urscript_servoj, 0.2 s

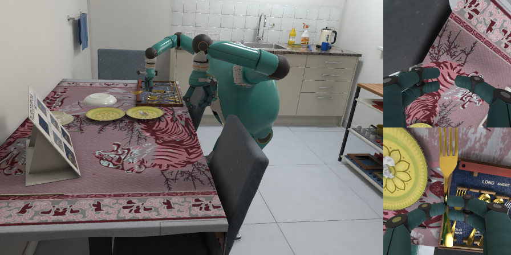R joints 76 99 -56 123 -88 77 -45, 418 -355 104, 4 -2 -100, 2 -100 2, 1, tips 0 -10 130, 12 7 130, -12 8 129. L joints 108 113 -69 99 -71 102 34, 401 498 289, 0 0 -100, 94 34 0, 21, tips 0 20 130, 12 -18 130, -12 -18 130. Torso joints 400. Base. Camera 805 1587 690, -31 -87 -38, -95 31 6
servoj([1.3291, 1.7227, -0.9861, 2.1464, -1.5342, 1.3496, -0.7824]) # right
rq_move(254) # right
set_thumb([0.000, -0.010, 0.130]) # right
set_index([0.012, 0.007, 0.130]) # right
set_middle([-0.012, 0.008, 0.129]) # right
servoj([1.8922, 1.9784, -1.2046, 1.7254, -1.2368, 1.7879, 0.5960]) # left
rq_move(212) # left
set_thumb([0.000, 0.020, 0.130]) # left
set_index([0.012, -0.018, 0.130]) # left
set_middle([-0.012, -0.018, 0.130]) # left
set_torso([0.400])
set_base([0.000, 0.000, 0.0000])

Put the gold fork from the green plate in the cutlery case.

servoj([1.2003, 1.9258, -1.0216, 2.2945, -1.5511, 1.1594, -0.7123]) # right
rq_move(255) # right
set_thumb([0.000, -0.008, 0.128]) # right
set_index([0.012, 0.006, 0.130]) # right
set_middle([-0.012, 0.006, 0.128]) # right
servoj([1.8923, 1.9778, -1.2041, 1.7254, -1.2380, 1.7888, 0.5962]) # left
rq_move(211) # left
set_thumb([0.000, 0.021, 0.130]) # left
